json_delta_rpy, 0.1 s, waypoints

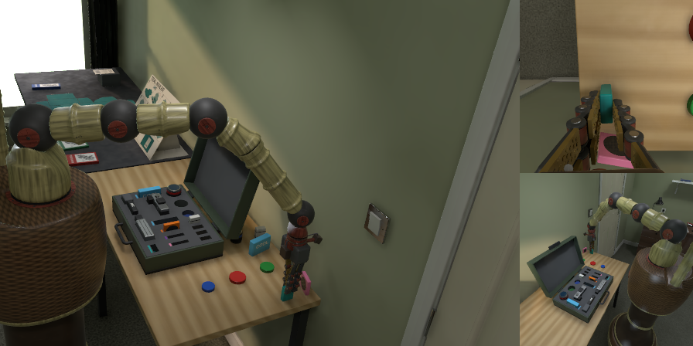R 678 -381 59, 0 0 -100, 7 100 0, 15. Base. Camera -273 -1371 1209, 54 69 -48, 82 -57 10

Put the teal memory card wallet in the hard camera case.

{"arm": {"position": {"x": -4.1, "y": 2.9, "z": 10.0}, "grip": 0.07}, "base": {"forward": 0.3, "left": -0.2, "turn_left": 0.0}}
